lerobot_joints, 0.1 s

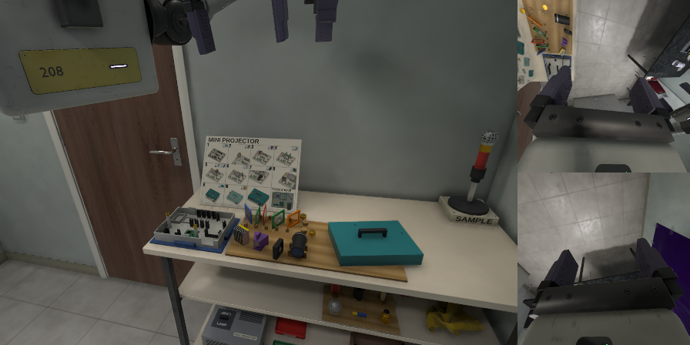R joints 100 14 -81 104 -81 91 -23, 437 51 651, 5 14 -99, 91 40 11, 94. L joints -2 111 11 120 -57 70 57, 396 384 673, 16 -30 -94, 43 -84 33, 94. Torso joints 693. Base. Camera 702 -264 640, -56 72 -41, 80 60 -4
{"right_j1.pos": 99.6, "right_j2.pos": 14.0, "right_j3.pos": -81.1, "right_j4.pos": 103.9, "right_j5.pos": -81.5, "right_j6.pos": 90.6, "right_j7.pos": -22.6, "right_grip.pos": 100, "left_j1.pos": -2.1, "left_j2.pos": 111.5, "left_j3.pos": 10.9, "left_j4.pos": 119.6, "left_j5.pos": -56.6, "left_j6.pos": 70.0, "left_j7.pos": 56.7, "left_grip.pos": 100, "t1.pos": 693.2, "forward.pos": 0.0, "left.pos": 0.0, "turn_left.pos": 0.0}

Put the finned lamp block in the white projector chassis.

{"right_j1.pos": 99.6, "right_j2.pos": 14.0, "right_j3.pos": -81.1, "right_j4.pos": 103.9, "right_j5.pos": -81.5, "right_j6.pos": 90.6, "right_j7.pos": -22.6, "right_grip.pos": 100, "left_j1.pos": -2.0, "left_j2.pos": 107.8, "left_j3.pos": 5.9, "left_j4.pos": 119.8, "left_j5.pos": -52.6, "left_j6.pos": 60.6, "left_j7.pos": 51.8, "left_grip.pos": 100, "t1.pos": 692.7, "forward.pos": -0.2, "left.pos": -0.1, "turn_left.pos": 0.0}
